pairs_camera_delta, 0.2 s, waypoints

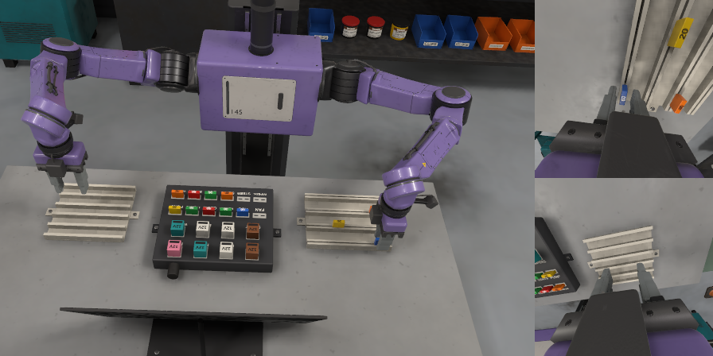R -449 18 1150, -5 67 74, -100 -4 -3, 46. L 281 151 1225, -5 67 74, 1 -74 67, 28. Base. Camera 1030, 5 -67 -74

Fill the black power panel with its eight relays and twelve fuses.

R: position x=+0 y=+0 z=+0 | L: position x=+0 y=+0 z=+0 rotation rx=+0.0 ry=+0.1 rz=+0.0 grip=-28 | base forward=+0 left=+0 turn_left=+0.0
